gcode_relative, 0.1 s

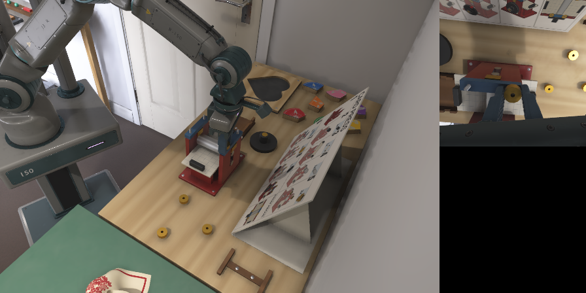R 498 380 158, 0 -1 -100, 56 -83 1, 25. Base. Camera 963 11 753, -56 42 -71, 58 82 3

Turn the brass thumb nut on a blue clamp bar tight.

G91 G1 X0.1 Y0.0 Z0.0 A0.2 B0.3 C-0.2 S34.9
